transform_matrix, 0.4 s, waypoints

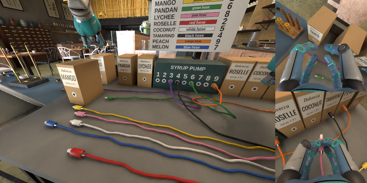R 497 -424 136, 50 -56 -65, -86 -23 -46, 8, tips 0 -4 121, 6 0 121, 0 17 121, -17 0 122. L 627 225 236, 73 17 -66, 67 -38 64, 25, tips 0 19 123, 19 0 123, 0 -19 123, -20 0 124. Base. Head 4 27. Camera 168 7 246, 88 7 -46, 7 -100 0
right matrix: -0.105 -0.858 0.504 0.497 -0.792 -0.235 -0.564 -0.424 0.602 -0.458 -0.654 0.136; gripper: 0.008; thumb: 0.000 -0.004 0.121; index: 0.006 0.000 0.121; middle: 0.000 0.017 0.121; ring: -0.017 0.000 0.122
left matrix: 0.143 0.669 0.730 0.627 0.908 -0.383 0.172 0.225 0.394 0.638 -0.662 0.236; gripper: 0.025; thumb: 0.000 0.019 0.123; index: 0.019 0.000 0.123; middle: 0.000 -0.019 0.123; ring: -0.020 0.000 0.124
base: 0.000 0.000 0.000
head: 0.075 0.478

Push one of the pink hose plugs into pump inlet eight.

right matrix: 0.186 -0.674 0.715 0.563 -0.728 -0.583 -0.360 -0.331 0.659 -0.454 -0.599 0.110; gripper: 0.000; thumb: 0.000 0.006 0.115; index: -0.010 0.000 0.110; middle: 0.000 0.000 0.112; ring: 0.001 0.000 0.112
left matrix: 0.144 0.669 0.729 0.627 0.908 -0.383 0.172 0.225 0.394 0.637 -0.662 0.236; middle: 0.000 -0.020 0.124; ring: -0.019 0.000 0.124
